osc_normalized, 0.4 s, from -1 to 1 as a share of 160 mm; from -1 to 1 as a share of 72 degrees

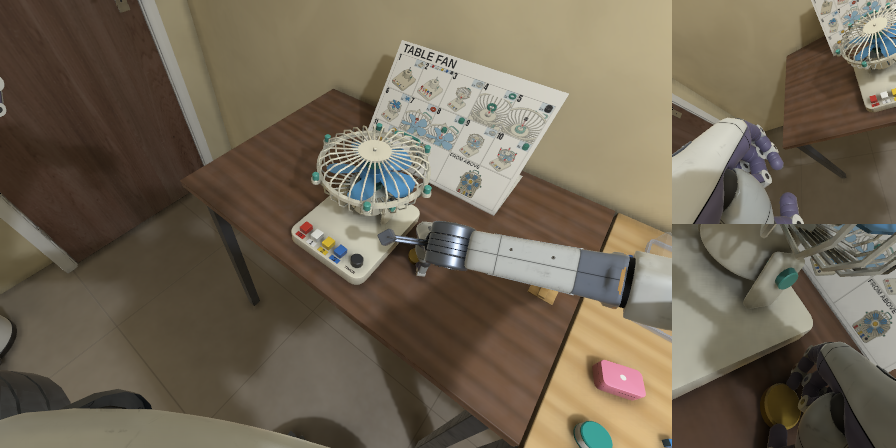R 578 -38 0, 0 0 -100, 99 11 0, 23, tips 16 20 107, 17 72 107, 7 44 69, -10 40 61, -21 40 55. L 280 450 427, 0 0 -100, -100 0 0, 14, tips 17 -26 106, 17 -68 108, 6 -43 74, -10 -40 66, -21 -39 60. Base. Head 17 50. Camera 123 22 629, 61 18 -77, 29 -96 0

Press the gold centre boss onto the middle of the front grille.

[-0.040, -0.063, 0.101, 0.000, 0.000, 0.000, 0.83, 0.000, 0.000, 0.000, -0.006, 0.005, 0.005, 0.000, 0.000, -0.020, 0.001, 0.006, -0.014, -0.002, 0.007, -0.015, 0.000, 0.000, 0.000, 0.000, 0.000, 0.000, 0.70, 0.000, 0.000, 0.000, 0.000, 0.000, 0.000, 0.000, 0.000, 0.000, 0.000, 0.000, 0.000, 0.000, 0.000, 0.000, 0.000, 0.000, 0.000, 0.000, 0.000]
